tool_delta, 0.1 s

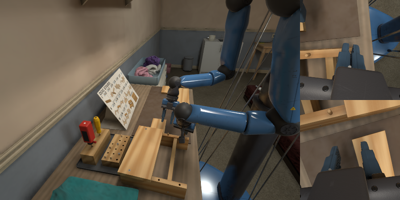R 99 567 699, -18 92 -36, -95 -8 29, 40. L 183 551 595, 22 87 45, 89 1 -45, 6. Base. Camera 681, 0 52 85, 100 0 0

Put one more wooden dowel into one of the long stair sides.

R500500500 L493498508498501499494 B500500500
